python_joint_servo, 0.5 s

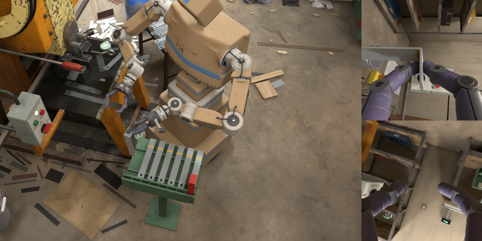R joints 48 30 -79 110 29 -60 -63, 533 -100 112, 88 22 -41, -35 89 -28, 42, tips 0 -30 146, 0 29 147. L joints 76 39 -81 108 3 -56 -102, 622 161 280, 96 -23 -17, 17 -2 99, 0, tips 0 7 145, 0 -6 145. Torso joints 321. Base. Camera 1111 885 1655, -42 -37 -83, -71 70 5
right.servo_j([0.833, 0.531, -1.381, 1.925, 0.513, -1.047, -1.093])
right.gripper.move(0.042)
right.move_thumb(0.000, -0.030, 0.146)
right.move_index(0.000, 0.029, 0.147)
left.servo_j([1.334, 0.676, -1.418, 1.887, 0.053, -0.974, -1.775])
left.gripper.move(0.000)
left.move_thumb(0.000, 0.007, 0.145)
left.move_index(0.000, -0.006, 0.145)
torso.move(0.321)
base.move(0.000, 0.000, 0.000)

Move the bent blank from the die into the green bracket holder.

right.servo_j([0.886, 0.503, -1.535, 1.907, 0.817, -1.116, -1.263])
left.servo_j([1.326, 0.590, -1.546, 1.649, 0.407, -0.979, -1.947])
left.move_thumb(0.000, -0.021, 0.126)
left.move_index(0.000, 0.031, 0.118)
